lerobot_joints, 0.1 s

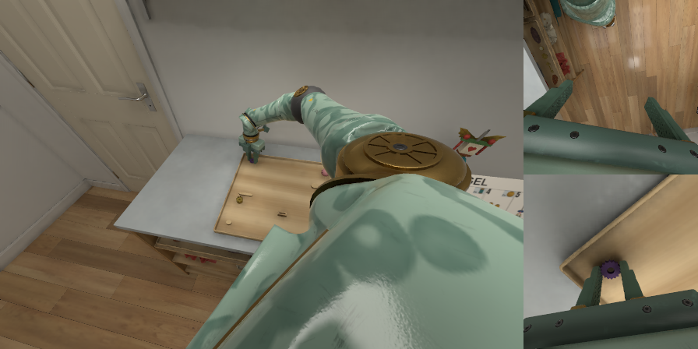R joints 81 55 -115 52 -90 67 65, 483 -540 26, -1 0 -100, -100 0 1, 28. L joints 136 61 -109 125 154 -115 99, 350 264 376, 0 0 -100, 0 100 0, 110. Torso joints 383. Base. Head -55 48. Camera 96 -65 598, 38 -55 -74, -82 -57 0
{"right_j1.pos": 81.5, "right_j2.pos": 55.2, "right_j3.pos": -115.5, "right_j4.pos": 51.9, "right_j5.pos": -90.1, "right_j6.pos": 67.0, "right_j7.pos": 64.8, "right_grip.pos": 25, "left_j1.pos": 136.3, "left_j2.pos": 61.3, "left_j3.pos": -109.0, "left_j4.pos": 124.7, "left_j5.pos": 154.2, "left_j6.pos": -115.3, "left_j7.pos": 99.4, "left_grip.pos": 100, "t1.pos": 383.4, "forward.pos": 0.0, "left.pos": 0.0, "turn_left.pos": 0.0, "pan.pos": -54.9, "tilt.pos": 48.0}

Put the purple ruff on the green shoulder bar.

{"right_j1.pos": 87.4, "right_j2.pos": 58.4, "right_j3.pos": -116.9, "right_j4.pos": 57.6, "right_j5.pos": -93.6, "right_j6.pos": 70.9, "right_j7.pos": 66.3, "right_grip.pos": 21, "left_j1.pos": 136.3, "left_j2.pos": 61.3, "left_j3.pos": -109.0, "left_j4.pos": 124.8, "left_j5.pos": 154.2, "left_j6.pos": -115.3, "left_j7.pos": 99.4, "left_grip.pos": 100, "t1.pos": 383.4, "forward.pos": 0.0, "left.pos": 0.0, "turn_left.pos": 0.0, "pan.pos": -54.9, "tilt.pos": 48.0}
